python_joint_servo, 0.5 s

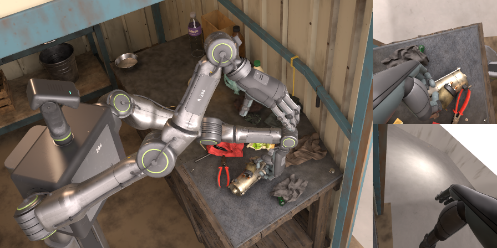R joints 118 1 39 12 -115 31, 703 97 842, 0 0 -100, 100 0 0, 114, tips 18 -13 147, 25 124 148, 5 125 149, -15 125 145, -33 123 122. L joints 39 31 45 31 -110 -29, 565 499 99, -82 10 -56, -50 35 79, 4, tips 21 -39 128, 22 -72 129, 8 -51 88, -12 -48 78, -26 -46 71. Torso joints 865. Camera 902 -801 1727, -32 64 -70, 94 33 -13
right.servo_j([2.066, 0.024, 0.683, 0.202, -2.013, 0.548])
right.gripper.move(0.114)
right.move_thumb(0.018, -0.013, 0.147)
right.move_index(0.025, 0.124, 0.148)
right.move_middle(0.005, 0.125, 0.149)
right.move_ring(-0.015, 0.125, 0.145)
right.move_little(-0.033, 0.123, 0.122)
left.servo_j([0.682, 0.545, 0.786, 0.546, -1.916, -0.507])
left.gripper.move(0.004)
left.move_thumb(0.021, -0.039, 0.128)
left.move_index(0.022, -0.072, 0.129)
left.move_middle(0.008, -0.051, 0.088)
left.move_ring(-0.012, -0.048, 0.078)
left.move_little(-0.026, -0.046, 0.071)
torso.move(0.865)

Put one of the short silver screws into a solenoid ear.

right.servo_j([2.065, 0.023, 0.684, 0.201, -2.012, 0.548])
left.servo_j([0.617, 0.573, 0.962, 0.664, -1.914, -0.528])
left.gripper.move(0.005)
left.move_index(0.022, -0.071, 0.129)
left.move_little(-0.025, -0.046, 0.071)
